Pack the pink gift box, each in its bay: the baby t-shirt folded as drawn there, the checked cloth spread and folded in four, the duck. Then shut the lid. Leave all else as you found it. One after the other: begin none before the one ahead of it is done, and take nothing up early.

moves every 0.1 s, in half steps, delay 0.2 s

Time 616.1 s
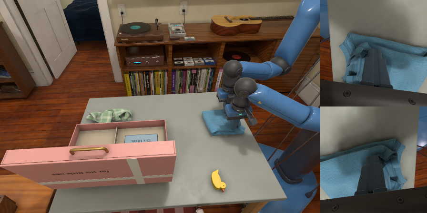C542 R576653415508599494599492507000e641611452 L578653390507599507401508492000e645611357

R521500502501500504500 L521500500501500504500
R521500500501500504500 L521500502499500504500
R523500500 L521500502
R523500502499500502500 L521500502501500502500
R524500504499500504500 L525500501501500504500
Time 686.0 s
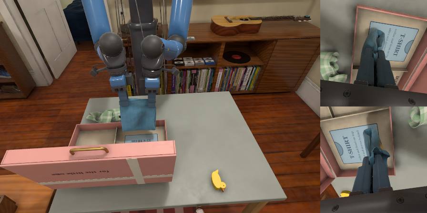C542 R462615385508598485492516598007e429591461 L487619388494599484508484402008e515590468

R500532500e501540496 L500534500e499540498
R501522502e502536493 L500522500e498536494
hold
R500500500
hold
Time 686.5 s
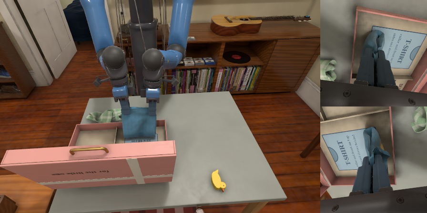C542 R462625385508598485492516598007e429602461 L487629388494598484508484402008e515601467

hold
hold
hold
hold
hold
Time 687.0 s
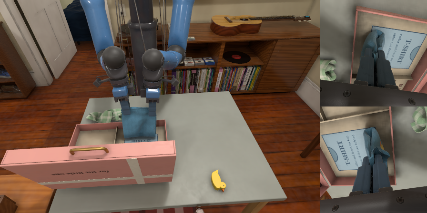C542 R462625385508598484492516598007e429602461 L487629388494598484508484402008e515602467

hold
hold
hold
hold
hold
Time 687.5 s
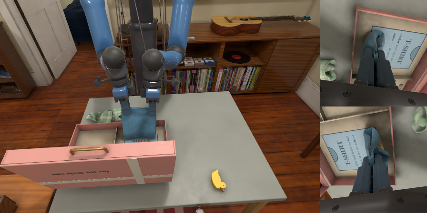C542 R462625385508598484492516598007e429602461 L487629388494598484508484402008e515602467

hold
hold
hold
R501506504 L501504504
R502514508 L504508505
R501516510502500499500 L504508505
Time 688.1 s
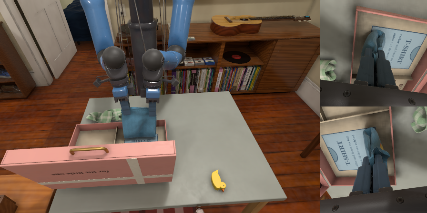C542 R462625385508598484492516598007e429602461 L487629388494598484508484402008e515602467

R502512508 L501504504
R501506502 L502502499
R501500496502500501500 L500500494502500499500
R501498489 L501498487
R502498485 L501498483
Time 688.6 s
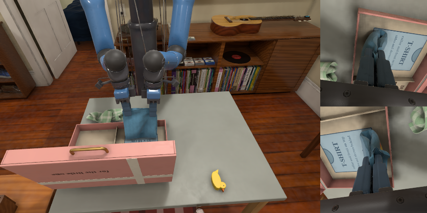C542 R463629387508599485492515598007e429603463 L488631388494599484508484402008e515602468

R501500481502500499500 L503500481502498501500
R502498477 L502498479
R503496472502500499500 L502496477502500499500
R503498472 L502498477502500499500
R501498475502498501500 L502498479502500501500
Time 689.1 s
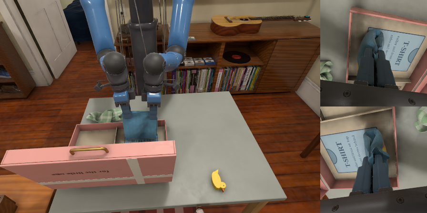C542 R463628382508599487492514599007e430601458 L488631384494599486509486401008e515600464

R502498477 L503500481504500501500
R502500477504500499500 L501500481
R502502477 L501502481504500499500
R502504477504500501500 L501504481504500501500
R502506479 L501506481504498501500
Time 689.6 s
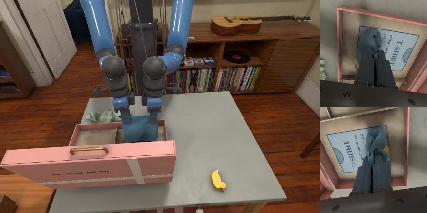C542 R463628376508599489491511599007e432598451 L489631378494599488508489401008e514598458

R502508479504500501500 L503508481504498501500
R502508479 L503508481504500501500
R500508479504500501500 L501508481
R500510479504500501500 L501508483504500499500
R501510481504500501500 L502508485506500500500
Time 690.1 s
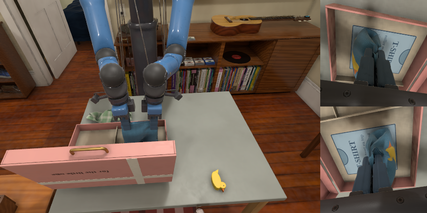C542 R464630369508600494492507599007e433595445 L489633372493600492508493401008e513594451

R501510481504500501500 L501508483
R501514481504500501500 L501512483504498501500
R503514482504500499500 L502512485506498500500
R501516483506500498500 L503514487506500500500
R501516483506500500500 L501514487504500501500
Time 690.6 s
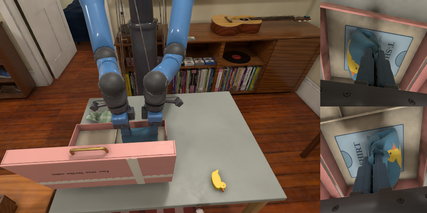C542 R464634363507600498492502600007e435591439 L489636367493600496508497400008e512591446

R502518485504500501500 L501516487504500501500
R501518487504500501500 L501516489504500501500
R501518489504500501500 L502516491506500500500
R501516489504500501500 L500514492
R499518490504500501500 L500514492504500501500
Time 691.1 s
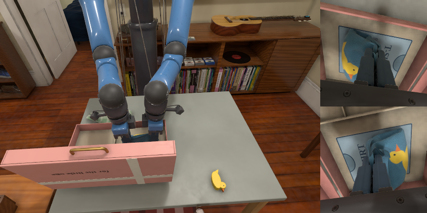C542 R465638359507600503492498600007e436586433 L490640364493600501508502400008e512587441

R500518492504500501500 L500516492506500500500
R500518494506500500500 L502516491506500500500
R500518492 L500516494504500501500
R500518494504500501500 L501516498504498501500
R501518498504500501500 L501516498504498501500
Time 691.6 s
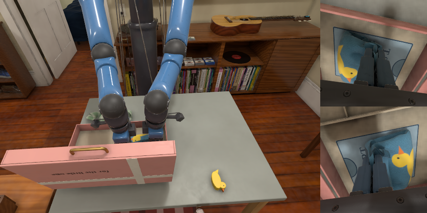C542 R465644356506599509492492599007e437582428 L490645361492599507508507401008e512582435

R499516498504500499500 L499514498504500499500
R499516498504500499500 L500514500504500499500
R499516498 L500514500504500501500
R500516500502500501500 L500514500
R500514500502500501500 L500512500502500499500
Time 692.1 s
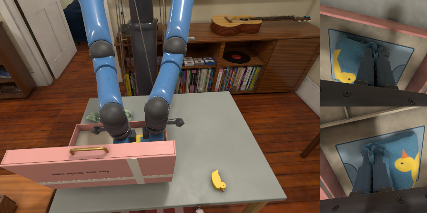C542 R465649355506599513492488599007e438577423 L490649360492599510508511401008e511578431

R500512500 L501510502504500499500
R500508500502500499500 L501506502
hold
L500500500
hold
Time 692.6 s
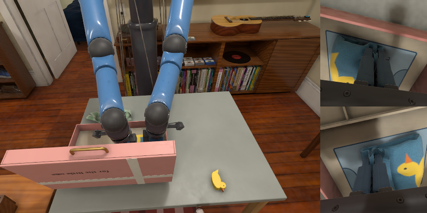C542 R465653355506599515492486599007e439573420 L490652360492599513508514401008e511575428

hold
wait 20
R501498496498500501521 L501498498501500502520
R502494491498502501523 L502496493501502502521
R502490491498502501500 L502494491498502501500
R500486494498500501525 L500490494498500499523
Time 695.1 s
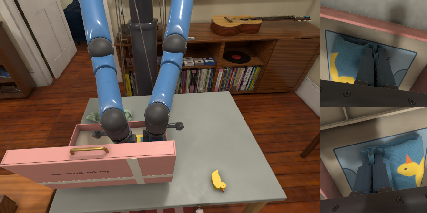C542 R465652355506599514492486599007e439573420 L490652360492599513508514401008e511574428

R500484494496498499500 L501488496498500499500
R500482494496500499500 L501484496496500499512
R499480498496500499500 L501482496
R499480498496500499500 L499482496496500501500
R501484498494500500500 L499482496494500502500
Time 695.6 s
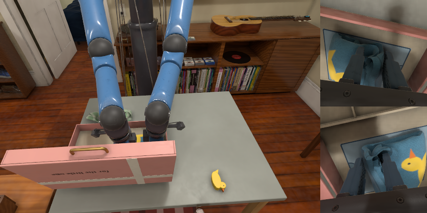C542 R465649352506599511492489599032e439574421 L490650358492599511507511401033e511575428

R502486499494500500500 L500484500494500500500
R499486504494500500500 L500484500493500498500
R498484507492500500500 L501486502493500498500
R498486509492500500500 L499486504492500500500
R499488513492500500500 L500486506492500500500
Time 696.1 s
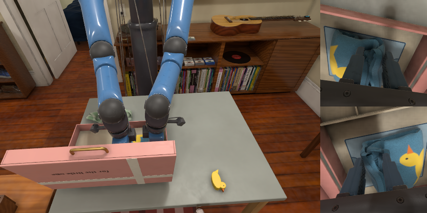C542 R465644352507600506492495600032e438579425 L490645357492600506507506400033e511579432

R500490515494500500500 L500488508492500500500
R500490515494500500500 L498488509492500500500
R498490515494500500500 L498488509491500498500
R499492517494500500500 L499490511493500498500
R499494517494500500500 L499492513496500499500
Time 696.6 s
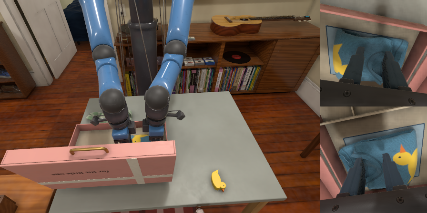C542 R465641355507600498492502600032e436586432 L490641359492600498508498400033e512585438

R499494517496500499500 L499492511496500499500
R499496511 L500496506
L501498502498500501500
hold
hold
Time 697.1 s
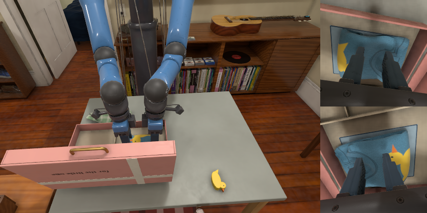C542 R465639360507600494492507599032e435591438 L490639362494600493507493401033e512589443

hold
hold
R501502496498500499468 L499504496500500500467
R500508492496500499500 L500508492498500501500
R499512490496500501500 L499510490496500499500
